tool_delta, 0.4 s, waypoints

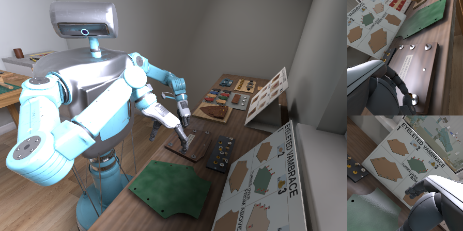R -15 366 473, 0 100 -1, 90 -1 -43, 96, tips 15 -12 123, 21 106 124, 4 106 125. L 56 532 829, 0 100 0, -40 0 91, 0, tips 18 -36 106, 19 -54 108, 7 -45 64. Base. Camera 569, 1 49 87, 100 -1 0

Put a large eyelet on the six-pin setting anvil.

R500500500t500500500 L499499510t500496498i501504498m500500500 B500500500
